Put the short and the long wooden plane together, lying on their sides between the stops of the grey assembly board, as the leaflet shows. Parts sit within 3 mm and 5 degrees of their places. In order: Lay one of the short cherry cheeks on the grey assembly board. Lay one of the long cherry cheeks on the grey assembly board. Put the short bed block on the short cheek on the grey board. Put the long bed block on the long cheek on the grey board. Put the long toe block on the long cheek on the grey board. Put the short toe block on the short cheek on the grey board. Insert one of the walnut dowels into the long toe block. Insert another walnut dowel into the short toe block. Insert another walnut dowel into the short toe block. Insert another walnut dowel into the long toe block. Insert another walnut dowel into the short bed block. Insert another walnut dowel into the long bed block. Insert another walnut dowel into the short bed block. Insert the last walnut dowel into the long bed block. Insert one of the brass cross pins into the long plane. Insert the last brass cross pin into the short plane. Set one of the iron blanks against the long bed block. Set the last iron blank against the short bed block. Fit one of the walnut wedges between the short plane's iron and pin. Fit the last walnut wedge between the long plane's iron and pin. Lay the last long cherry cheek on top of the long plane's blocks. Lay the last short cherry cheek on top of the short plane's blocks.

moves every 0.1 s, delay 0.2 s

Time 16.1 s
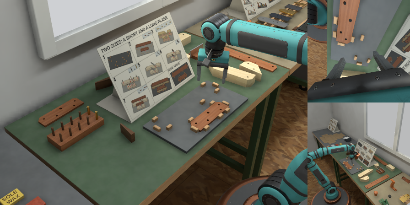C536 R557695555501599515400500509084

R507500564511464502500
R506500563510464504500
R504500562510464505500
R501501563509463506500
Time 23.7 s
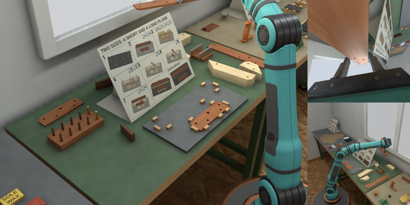C536 R526644635433570477532500405055

R509474447500529500500
R507477444501529500500
R504480443501529500500
R502482442501528500500
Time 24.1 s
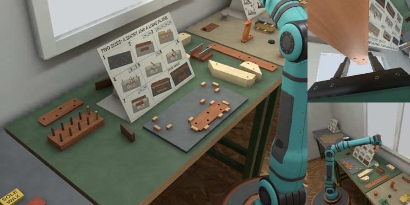C536 R531634618429570503495499400055

R500485442500528500500
R500486441500528500500
R500488441500528500500
R500489442500528500500
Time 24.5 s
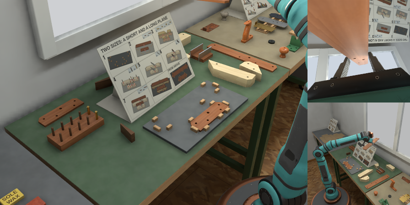C536 R532628597435570529459499409055

R499491446500526500500
R499493449500524500500
R500495452500522500500
R500498455500521500500
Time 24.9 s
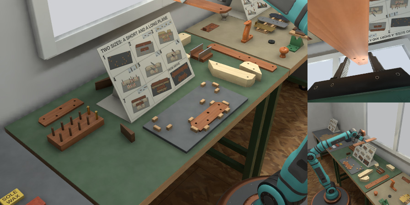C536 R531625577449571550430500429055

R501499457500521500500
R500504458500521500500
R500508458500521500500
R499514459499521500500
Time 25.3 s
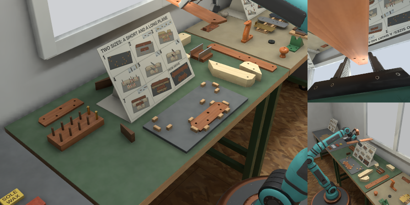C536 R531624560465570562413500451055

R498525465499522500500
R498538472499524500500
R499550481499526500500
R500558487499527499500
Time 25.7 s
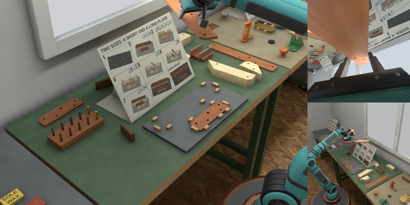C536 R530631545483570570403500477055

R502562491499528499500
R503563492499529499500
R504564493499530500500
R505564494499530499500
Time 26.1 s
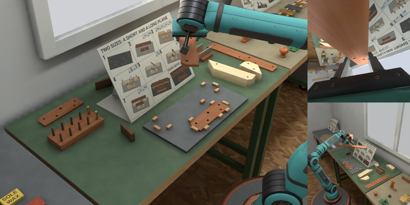C536 R530652540508570571401499511055

R505564496499528499500
R505564496499526499500
R504563496499522500500
R504562496499518500500
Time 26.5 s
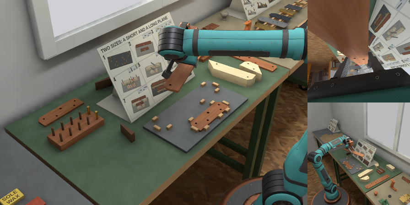C536 R531676538533570564411499546055

R502559497499513500500
R502554498499508500500
R501541499499504500500
R502528499
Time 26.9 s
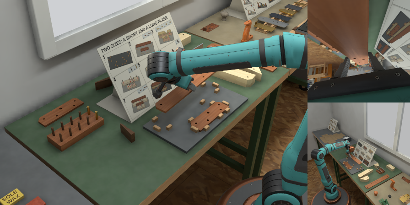C536 R532699537546570555424500565055

R501514499
hold
hold
hold
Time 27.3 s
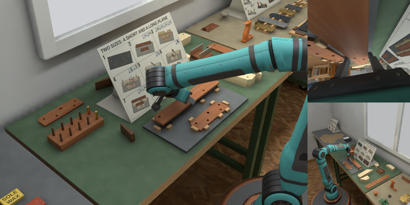C536 R532709537547570553425500566055

R501501500501500500500
R501504500
R501506500
R501506500
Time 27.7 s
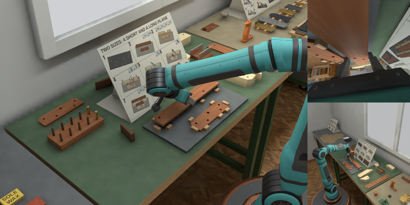C536 R532710537547570553425500566055

R501506500
R501506500
R501507499
R501507499
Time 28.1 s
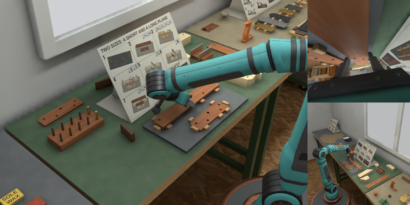C536 R532713537547570553425500566055

R501505499
R501503500
hold
hold
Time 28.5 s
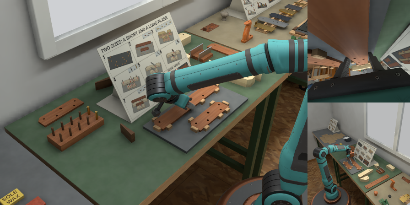C536 R533715537547570553425500566055

R500499500500500500500
hold
hold
R501499499
hold
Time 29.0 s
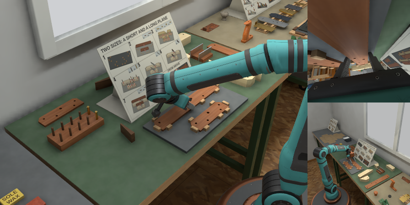C536 R532715537548570554425500566055

hold
R501500500
hold
hold
R501500500500500500512
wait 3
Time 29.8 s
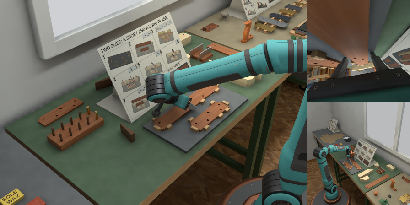C536 R532716537548570553425500566067

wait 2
R502490500
R504481502500499501500
R511474508499497501500
R519473516497493502500
R529478526494487504500
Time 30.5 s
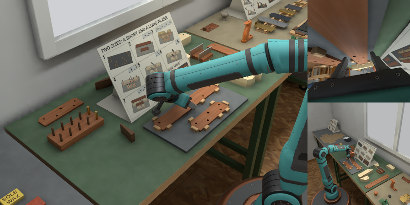C536 R533711538547570554425500566067

R536484533492481506500
R539490535490477507500
R538492534490476506517
R535494531490476505500
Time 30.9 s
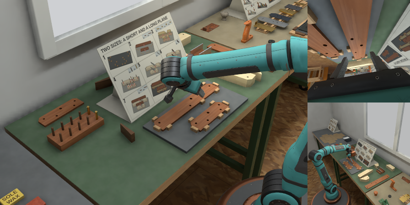C536 R544704548534577554414501552067

R532494529490478504500
R531494527490479504500
R532494527490480503500
R532495527491480502500
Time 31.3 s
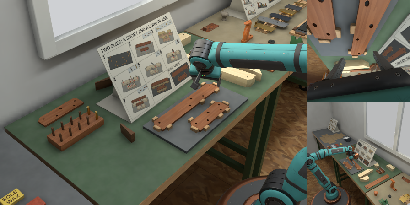C536 R556702559513586549403501524084

R532495527491479501500
R533495527490479500500
R535494528489479499500
R537494529489478498500
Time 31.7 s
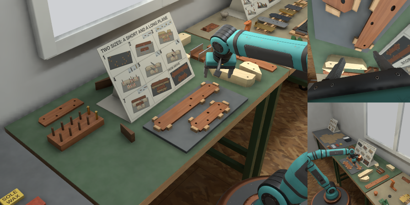C536 R568701569499592539400500498084

R540493531488476497500
R544494533487474496500
R547493535487473494500
R549493536488473493500
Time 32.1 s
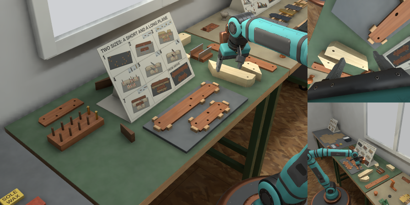C536 R582699580492597523405500469084

R549494536489474492500
R547498534490477492500
R540506530493483493500
R530513522496490495500
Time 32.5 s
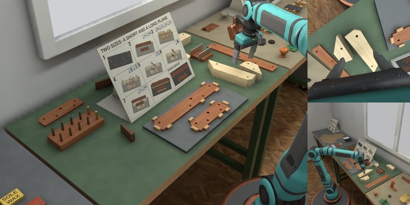C536 R599697594495600506421500439084

R518517513
R509515505
R503509501500500499500
hold
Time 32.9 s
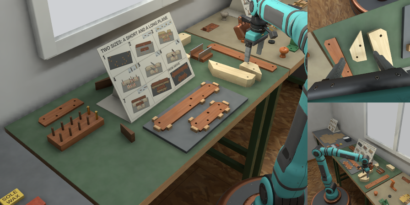C536 R609702602500600500429500429084

hold
hold
R500504498
R500510498
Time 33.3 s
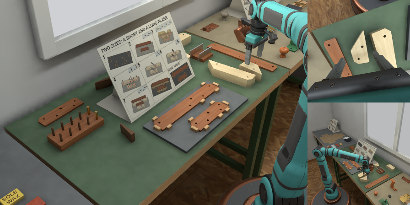C536 R610703602500600500429500429084

R500516497
R500519498
R500519498
R500518499
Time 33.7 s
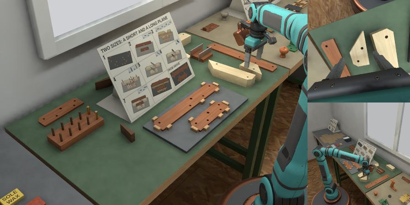C536 R609709601500600500429500429084

R501514499
R501510499
R501506499
R501503499
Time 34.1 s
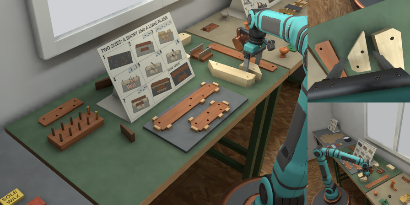C536 R609715601500600500429500429084

hold
hold
R500499499500500501460
R500499499500500501460
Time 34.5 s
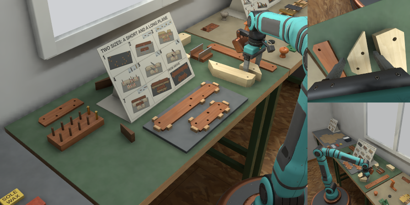C536 R609716601500600500429500429084

R501499499500500500460
R501499498500500500460
R501499498500500500490
R501499499500500500490
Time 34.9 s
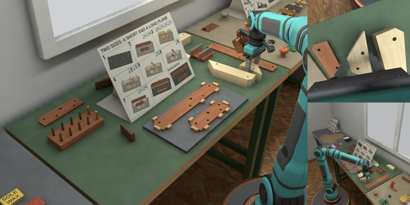C536 R609716601500600500429500429055

R501499499500500500490
hold
hold
R500499499
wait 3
R501490499
R500479498500499500500
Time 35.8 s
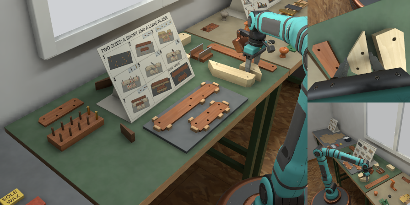C536 R609716601500600500429500429055

R497467494500497500500
R494461490500494500500
R490461484500490500500
R487465479500487500500
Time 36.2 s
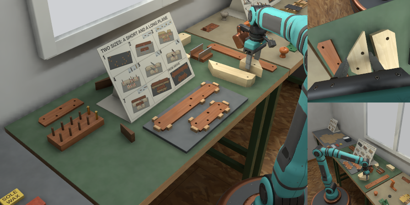C536 R608706600500600500432500427055

R482472473500484500500
R479477469500482500500
R476482465500480500500
R474485461500479501500
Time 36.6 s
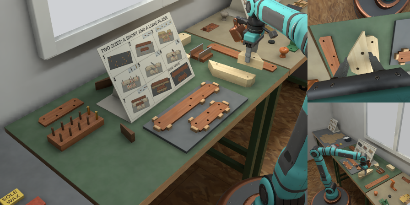C536 R602695591500600500447500415055

R471490458500477501500
R468492454499476501500
R466496452499475500500
R465499451499474501500
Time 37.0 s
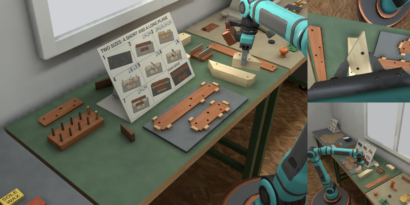C536 R591691576500600500474501403055

R465502450500474501500
R465504450499474501500
R465505450499474501500
R465506450499473501500
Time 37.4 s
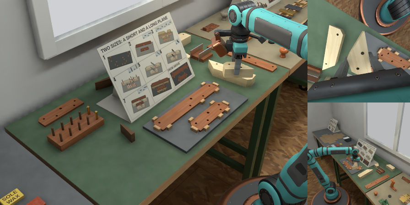C536 R578692558501600501507501400055

R466506450499473501500
R466507450499474501500
R465507451499474501500
R465507451499474501500
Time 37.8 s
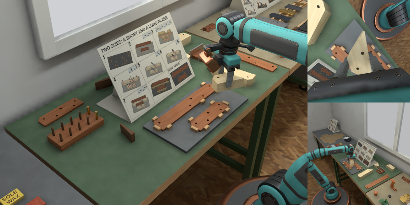C536 R565694539501600501540500409055

R465508451499475501500
R466510453499477501500
R470515458499482501500
R476520466499488501500
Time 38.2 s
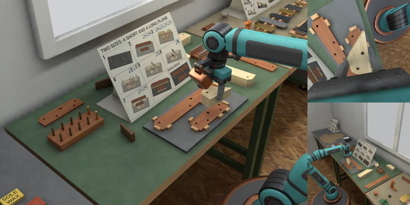C536 R552698521500600501567500426055

R484522478
R492520489499498500500
R497513496
hold
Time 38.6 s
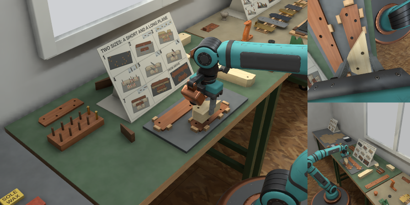C536 R545705512500600500575500434055

hold
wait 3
R501499501
hold
hold
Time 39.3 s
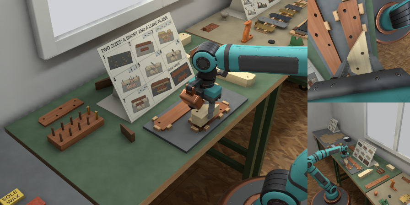C536 R545707512500600500575500434055

hold
R500500500
R500502499500500501500
R500504499
R501505499
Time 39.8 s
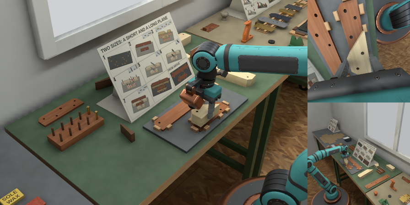C536 R544707512500600500575500434055

R501505500
R501505500
R501504500
R501503500
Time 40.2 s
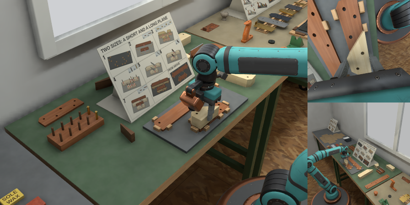C536 R544710512500600500575500434055

hold
hold
R501500500500500500512
hold
hold
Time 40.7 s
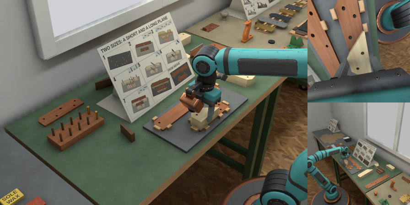C536 R544711512500600500575500434055

hold
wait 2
R500489500
R501479501
R503471505500501501500
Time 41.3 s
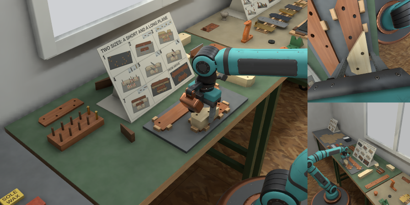C536 R544710512500600500575500434067

R507470511499504500500
R513474523500510500500
R519481535500516500500
R525488547500523500500
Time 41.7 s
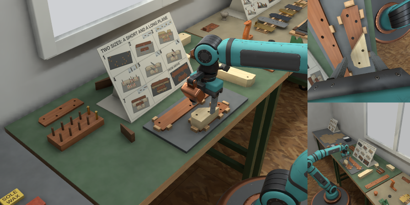C536 R546700516499600499571500430067

R528493554500528499517
R529496557501531499500
R530498558501533499500
R530498558501533499500
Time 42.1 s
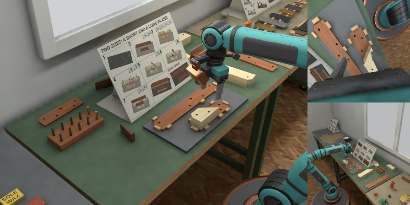C536 R556696534499600499545499411084

R530498558501533499500
R530498558501532499500
R531499557501532499500
R531498558501533499500
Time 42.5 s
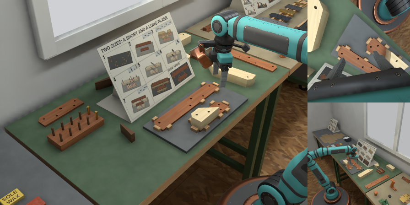C536 R566696556499600499504499400084

R531498557501533499500
R530499557501532499500
R529502555501529498500
R525508547501523498500
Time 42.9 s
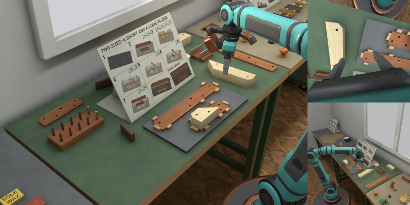C536 R577695577499600499463499407084

R520514537501515499500
R513519522501508500500
R507519511
R502513503
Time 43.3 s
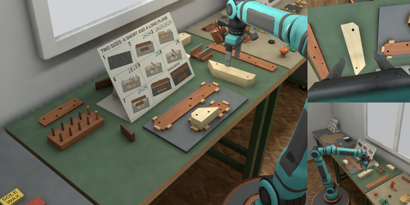C536 R585700592499600500443499418084

hold
hold
hold
hold
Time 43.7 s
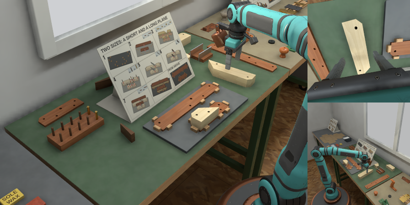C536 R585703593500600500442500418084

hold
hold
R501498498
hold
hold
R500499499
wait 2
R501504498
R501510498
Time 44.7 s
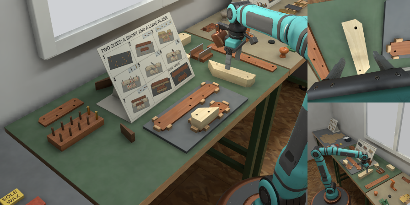C536 R585703593500600500442500418084

R500517498
R500520498
R500520498
R501518499500501500500
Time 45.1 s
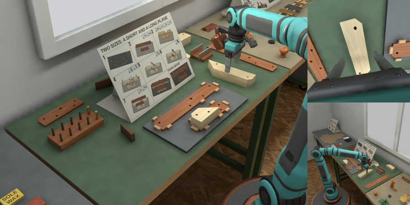C536 R585709592500600500442500418084

R501515499
R501510499
R500506499
R500503499
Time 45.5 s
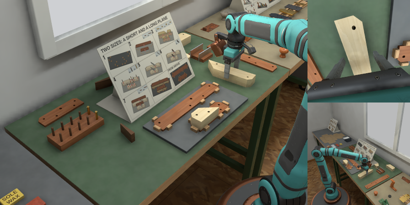C536 R585715592500600500442500419084

hold
hold
R501499499500500500460
R501499499500500500460
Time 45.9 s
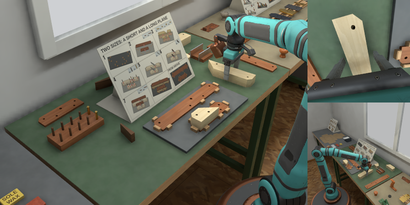C536 R585716592500600500442500419084

R501499499500500500460
R501498499500500500460
R501498499500500500490
R501498499500500500490
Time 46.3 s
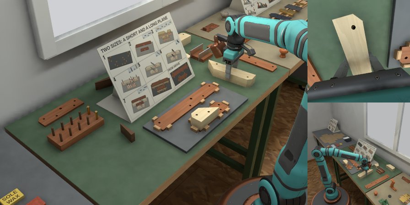C536 R585716592500600500442500419056

R501498499500500500490
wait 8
R500488497
R497479495500501500500
R489471487500505500500
R480470478500510500500
R470473467500519500500
